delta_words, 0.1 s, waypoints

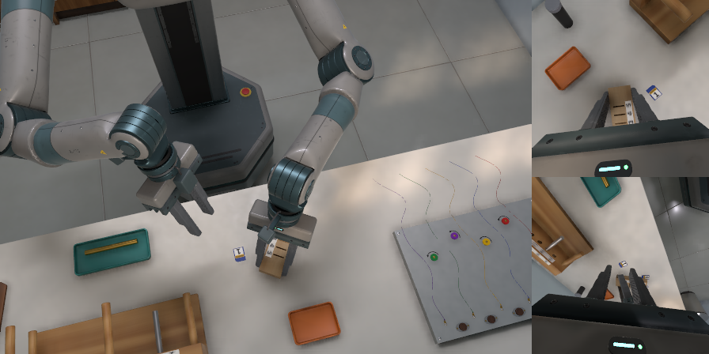R -145 830 298, 26 94 -24, 42 11 90, 42. L 2 950 235, -13 93 -35, -94 -1 33, 49. Camera 974, -1 90 43, 100 1 0

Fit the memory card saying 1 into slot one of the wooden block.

R right 9 down 5 near 3 tipaway 2 cw 3 L right 2 up 19 tipaway 0 close 10
